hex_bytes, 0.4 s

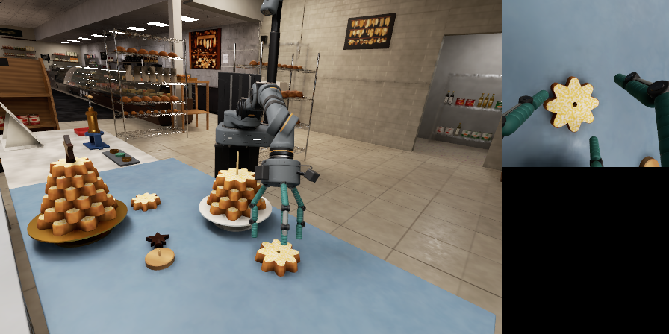R 92 380 543, 0 89 -46, 3 -46 -89, 121. Camera 1249, 2 33 94, 100 -6 0

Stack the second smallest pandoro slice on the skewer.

8087CB8597EE81180A1F5
